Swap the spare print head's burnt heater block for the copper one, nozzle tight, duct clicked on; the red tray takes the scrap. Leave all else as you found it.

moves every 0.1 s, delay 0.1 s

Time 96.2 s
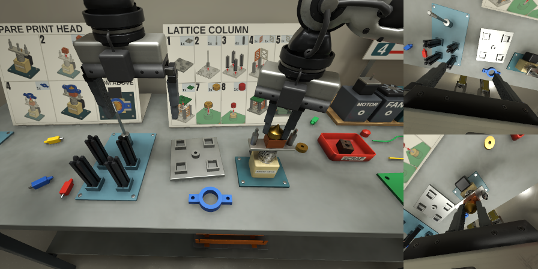C543 R536561317500600500571500430026e600512283 L472549315500600500600500500108e404501293 E507543

R500501500500561500500
R500501500500561500500e498490498
R500501500500560500500
R500501500500560500500
R500501500500561500500
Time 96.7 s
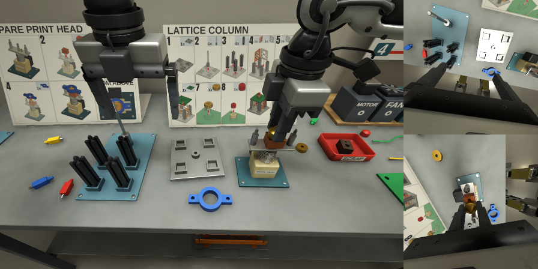C543 R536562317500600500479500402026e600508282 L472549315500600500600500500108e404501293 E507543

R500501500500561500500e498490497
R500501500500561500500
R500501500500560500500
R500501500500560500500
R500501500500561500500e497489497
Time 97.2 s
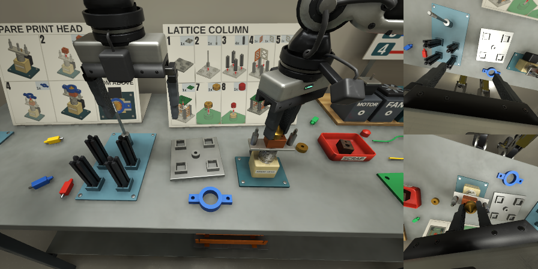C543 R536562317500600500403500476026e599503281 L472549315500600500600500500108e404501293 E507543

R500501500500561500500
R500501500500561500500
R500501500500560500500e495488497
R500501500500560500500
R500501500500561500500
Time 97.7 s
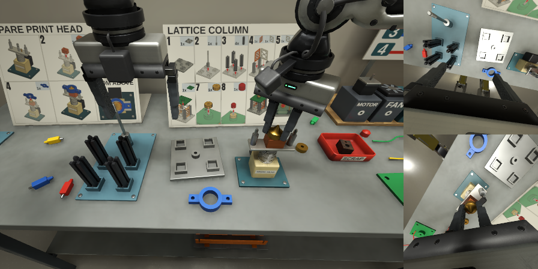C543 R536562317500600500436500577026e597497279 L472549315500600500600500500108e404501293 E507543

R500501500500561500500
R500501500500557500500
R500501500500536500500
R500501500500513500500
R500501500500502500500
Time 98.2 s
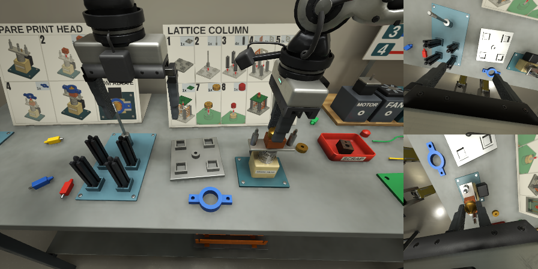C543 R536562317500600500508500600026e595493277 L472550315500600500600500500108e404501293 E507543

hold
R500501500500500500510
R500501500500499500509
hold
hold
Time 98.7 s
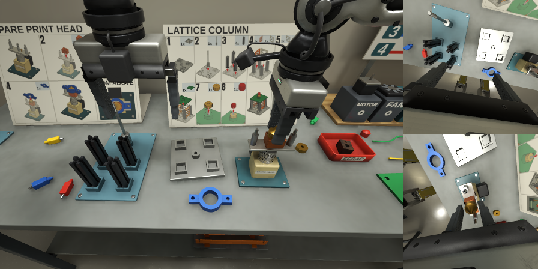C543 R536562317500600500508500600035e595493277 L472549315500600500600500500108e404501293 E507543

R500499500500496500500
R500500500500476500500e501501500
R500500500500455500500
R500500500500444500500
R500500500500442500500
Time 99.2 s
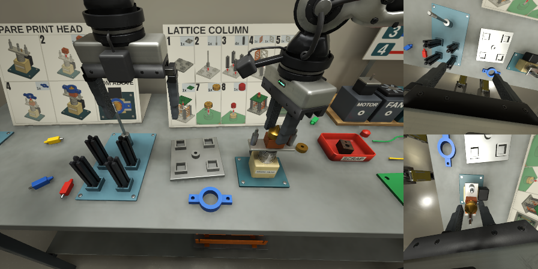C543 R536562317500600500454500589035e596496278 L472549315500600500600500500108e404501293 E507543

R500500501500442500500
R500500500500442500500
R500500500500442500500e504509502
R500500500500442500500
R500500500500442500500
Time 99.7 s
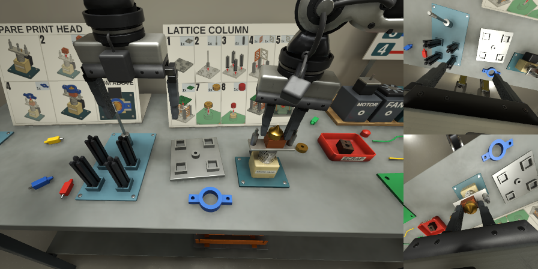C543 R536562317500600500400500502035e598502280 L472549315500600500600500500108e404501293 E507543

R500500500500442500500
R500500500500442500500e502507502
R500500500500442500500
R500500500500442500500
R500500500499442500500
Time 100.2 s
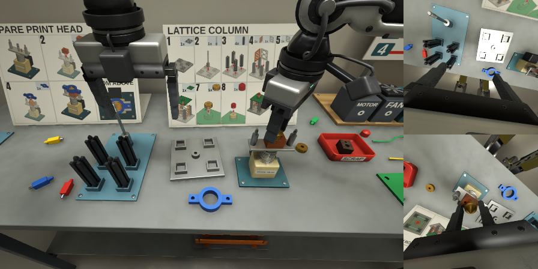C543 R537562317500600500450501414035e600507282 L472549315500600500600500500108e404501293 E507543

R500500500499442500500e501507502
R500500500500442500500
R500500500500442500500
R500500500500442500500
R500500500500442500500e501505501
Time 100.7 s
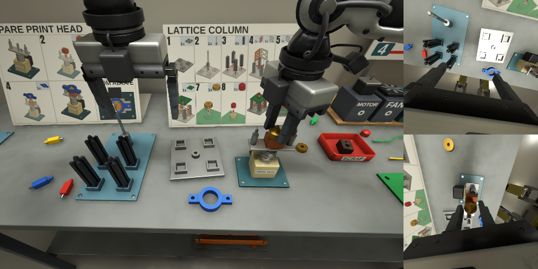C543 R536562317500600500552500414035e600512283 L472549315500600500600500500108e404501293 E507543

R500500500500442500500
R500500500500442500500
R500500500500446500500
R500500500500466500500
R500500500500487500465
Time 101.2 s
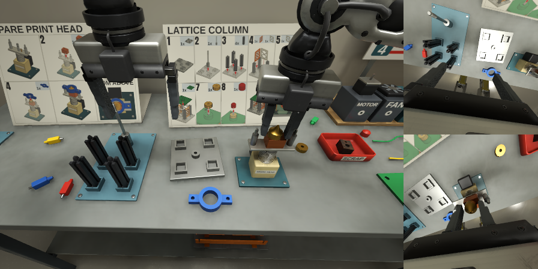C543 R536562317500600500600500490035e600515284 L472549315500600500600500500108e404501293 E507543

hold
hold
hold
R500500500500504500500
R500500500500524500500e499494499
R500500500500545500500
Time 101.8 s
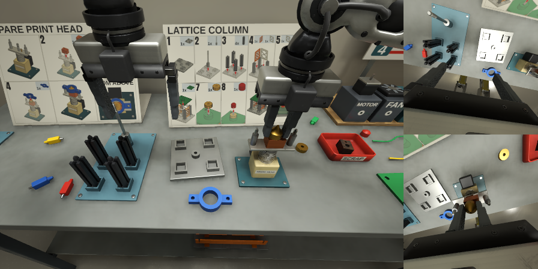C543 R536562317500600500599500486026e600514284 L472549315500600500600500500108e404501293 E507543

R500501500500556500500
R500501500500558500500
R500501500500557500500e499491498
R500501500500557500500
R500501500500558500500
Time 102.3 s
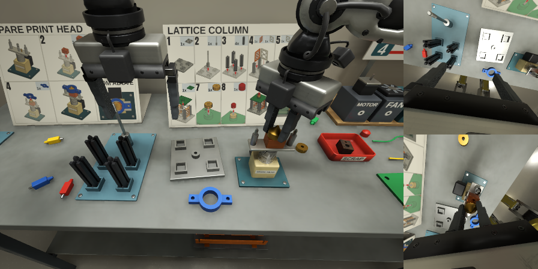C543 R536562317500600500541500409026e600510283 L472550315500600500600500500108e404501293 E507543

R500501500500558500500
R500501500500558500500e499491497
R500501500500558500500
R500501500500557500500
R500501500500557500500
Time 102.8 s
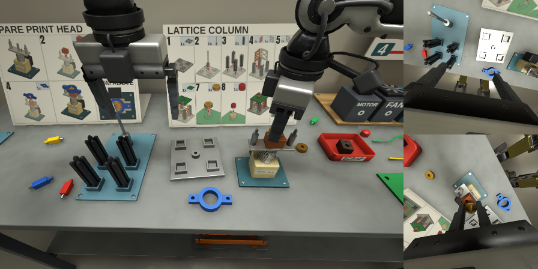C543 R536562317500600500432500427026e599506282 L472549315500600500600500500108e404501293 E507543

R500501500500558500500e498490497
R500501500500558500500
R500501500500557500500
R500501500500556500500
R500501500500549500500e497490497
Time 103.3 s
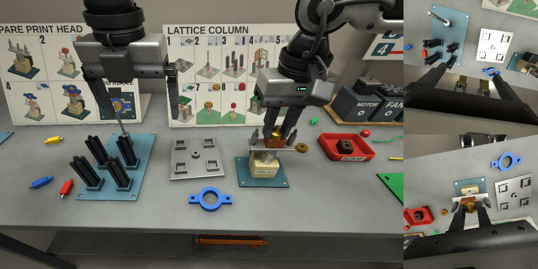C543 R536562317500600500401500513026e598502280 L472549315500600500600500500108e404501293 E507543

R500501500500540500500
R500501500500536500500
R500501500500535500500
R500501500500535500500
R500501500500536500500
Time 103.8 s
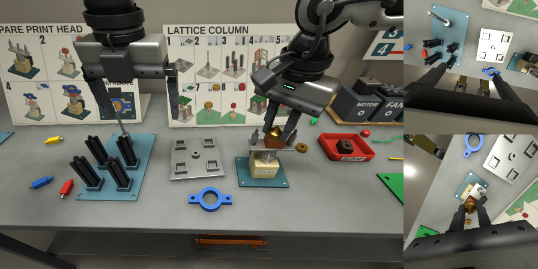C543 R537562317500600500435500576026e597498279 L472550315500600500600500500108e404501293 E507543

R500501500500536500500
R500500500500536500500e496490497
R500500500500537500500
R500500500500535500500
R500500500500522500500
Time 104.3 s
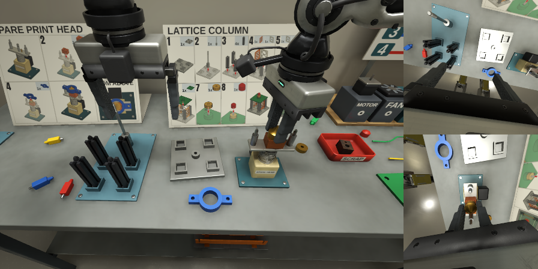C543 R536562317500600500493500600027e596494278 L472550315500600500600500500108e404501293 E507543

hold
hold
hold
R500500500500501500510 L509500494
R500499500 L520500488
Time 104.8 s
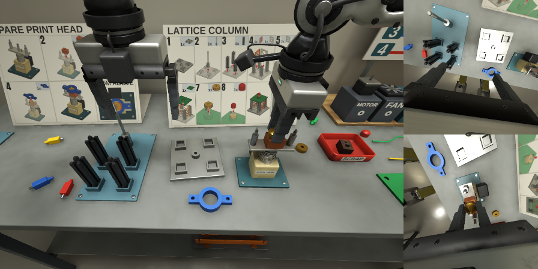C543 R536562317500600500506500600036e595493277 L473550314500600500600500500108e405501293 E507543

R500490500 L535501480
R503480500 L546503473
R516473498 L550512470e544488514
R531472496 L548524472
R546480494 L538538477
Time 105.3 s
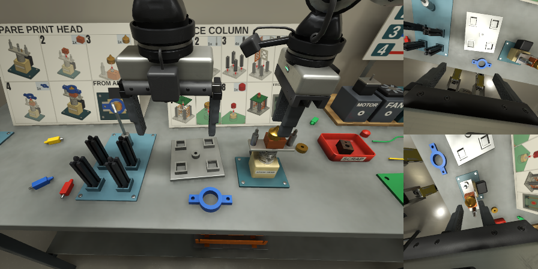C543 R541553316500600500507500600036e600491272 L494553303499600500600501500108e424496301 E507543

R555490492 L527550484
R560497492 L515556491
R560500492e530516467 L507555496e515521512
R560500492e526516467 L502543499
R560500492 L500528500
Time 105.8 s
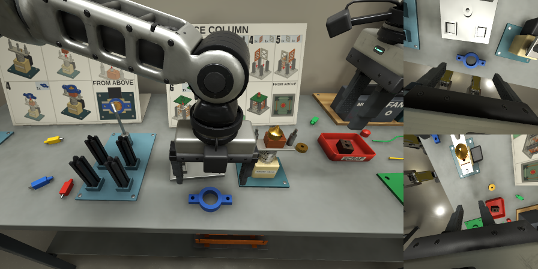C543 R571549313499600500507500600036e617499254 L504580297499600500600501500108e436505308 E507543

R559500492 L500514500
R555501492
R543500494
R528500497
R514500499
